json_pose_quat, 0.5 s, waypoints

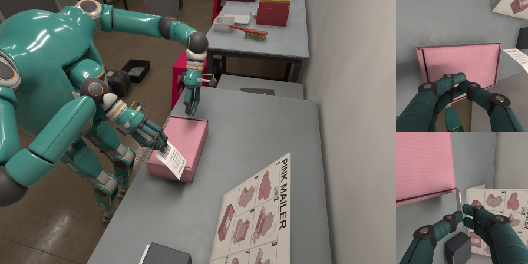R 505 -216 191, 69 -1 -72, 72 -1 69, 0, tips 0 -6 146, 12 7 147, -12 8 146. L 530 -2 158, -2 -48 -88, -7 -88 48, 0, tips 0 4 144, 12 -2 146, -12 -2 145. Base. Camera 762 -645 726, -22 68 -70, 96 27 -3
{"right": {"position": [0.505, -0.216, 0.191], "rotation": [0.267, 0.659, 0.653, 0.261], "gripper": 0.000, "thumb": [0.000, -0.006, 0.146], "index": [0.012, 0.007, 0.147], "middle": [-0.012, 0.008, 0.146]}, "left": {"position": [0.530, -0.002, 0.158], "rotation": [0.246, 0.969, -0.035, -0.003], "gripper": 0.000, "thumb": [0.000, 0.004, 0.144], "index": [0.012, -0.002, 0.146], "middle": [-0.012, -0.002, 0.145]}, "base": [0.000, 0.000, 0.000]}

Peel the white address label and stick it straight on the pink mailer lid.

{"right": {"position": [0.510, -0.099, 0.194], "rotation": [0.241, 0.663, 0.666, 0.241], "thumb": [0.000, -0.002, 0.144], "index": [0.012, 0.003, 0.145], "middle": [-0.012, 0.004, 0.145]}, "left": {"position": [0.530, -0.001, 0.158], "thumb": [0.000, 0.005, 0.144], "middle": [-0.012, -0.003, 0.145]}}
